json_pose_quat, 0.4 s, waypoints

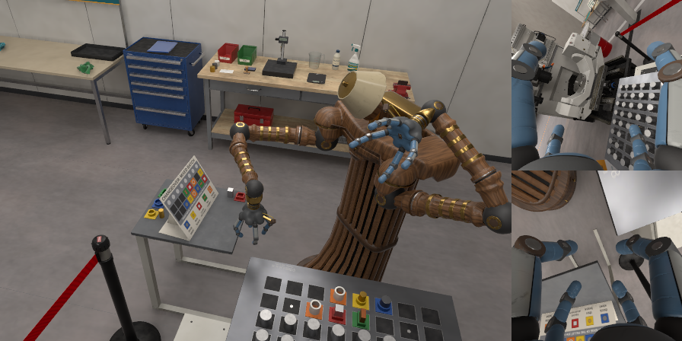R 588 -55 1005, 0 -1 -100, 96 -26 0, 90, tips 0 -55 179, 55 0 179, 0 55 179, -55 0 179. L 336 339 1656, 95 16 -28, 10 -97 -22, 195, tips 0 110 179, 110 0 179, 0 -110 179, -110 0 179. Base. Camera 1164 1062 2346, -37 -71 -61, -90 44 3
{"right": {"position": [0.588, -0.055, 1.005], "rotation": [0.002, 0.795, 0.607, -0.002], "gripper": 0.090, "thumb": [0.000, -0.055, 0.179], "index": [0.055, 0.000, 0.179], "middle": [0.000, 0.055, 0.179], "ring": [-0.055, 0.000, 0.179]}, "left": {"position": [0.336, 0.339, 1.656], "rotation": [0.121, -0.800, 0.025, -0.587], "gripper": 0.195, "thumb": [0.000, 0.110, 0.179], "index": [0.110, 0.000, 0.179], "middle": [0.000, -0.110, 0.179], "ring": [-0.110, 0.000, 0.179]}, "base": [0.000, 0.000, 0.000]}

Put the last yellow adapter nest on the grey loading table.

{"right": {"position": [0.521, 0.078, 1.013], "rotation": [-0.001, 0.759, 0.651, 0.000], "index": [0.054, 0.000, 0.179]}, "left": {"rotation": [0.120, -0.800, 0.025, -0.587]}}
